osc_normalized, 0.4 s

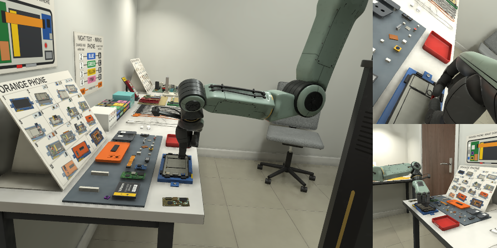R 315 343 31, 1 0 -100, 81 -59 1, 0, tips 22 43 129, 25 68 131, 8 54 76, -14 52 67. Base. Camera -387 771 376, 82 -50 -27, -50 -86 8

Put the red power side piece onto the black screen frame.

[-0.304, 0.025, -0.052, 0.000, 0.000, 0.000, 1.00, 0.000, 0.000, 0.000, 0.000, 0.000, 0.000, 0.000, 0.000, 0.000, 0.000, 0.000, 0.000, 0.000, 0.000, 0.000]
